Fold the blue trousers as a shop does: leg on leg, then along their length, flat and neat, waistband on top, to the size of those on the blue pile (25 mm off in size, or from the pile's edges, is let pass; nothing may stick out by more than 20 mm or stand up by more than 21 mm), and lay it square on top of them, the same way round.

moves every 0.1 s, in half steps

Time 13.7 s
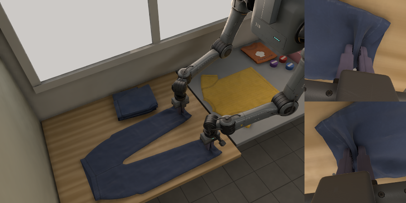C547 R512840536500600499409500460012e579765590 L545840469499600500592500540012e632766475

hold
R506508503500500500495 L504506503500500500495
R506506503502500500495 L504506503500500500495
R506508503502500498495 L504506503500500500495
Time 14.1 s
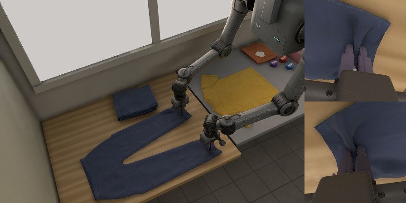C547 R512840536500600500409500460010e579765590 L545840469499600500591501540010e632766475

hold
hold
hold
R506500503 L506500503
R507490505500500500500 L510492503
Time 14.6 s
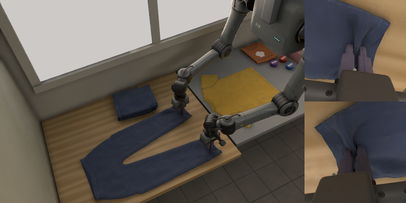C547 R512840536501600500409500460009e579765590 L546840469499600500591501540009e632766475

R510484503 L511486506502502498500
R510480503 L511482506
R509482505 L511484506
R515484508 L519488509
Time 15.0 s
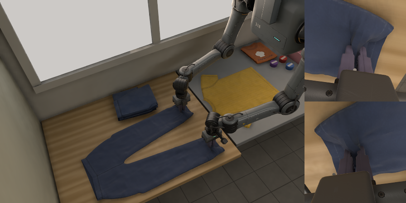C547 R514836537500600500409500460009e582766590 L548837470500600501592500540009e635767478

R525488511 L524490513
R528490514 L528490516
R532492518 L532492518
R534494521 L534494521
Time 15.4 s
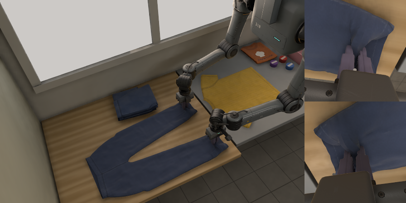C547 R520834540500600500409500460009e590768592 L554834473500600501592500540009e641768481

R536498521 L536498521
R536500519 L534500519
R536500519 L534500519
R536500519 L536500519
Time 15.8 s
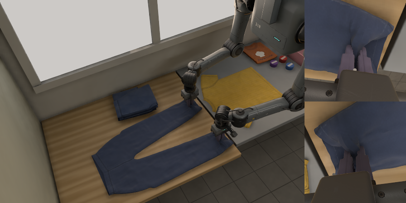C547 R528833544500600500409500460009e598769596 L562834478500600501592500540009e649769484

R538500521 L538502519
R538500521 L536502519
R536502519 L536500519
R534502519 L534500521
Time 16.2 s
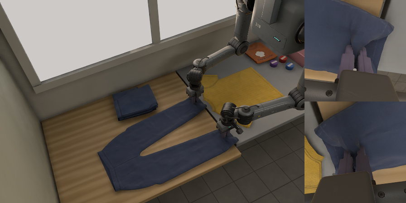C547 R536833549500600500409500460009e606770600 L570834482500600501592500540009e657770486

R534500519 L532500518
R532500518 L532500516
R530502516 L530502516
R526504514 L526504514
